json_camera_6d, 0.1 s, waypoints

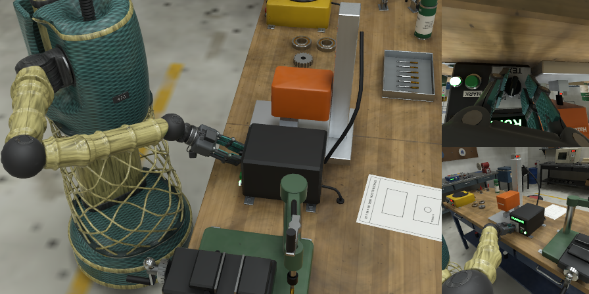R 52 22 2063, 90 36 26, 19 -83 52, 34. Camera 1476, -5 -73 -68
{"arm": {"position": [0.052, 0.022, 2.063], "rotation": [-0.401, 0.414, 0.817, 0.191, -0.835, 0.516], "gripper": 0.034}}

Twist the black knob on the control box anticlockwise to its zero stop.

{"arm": {"position": [0.055, 0.023, 2.063], "rotation": [-0.405, 0.413, 0.816, 0.194, -0.833, 0.518], "gripper": 0.031}}
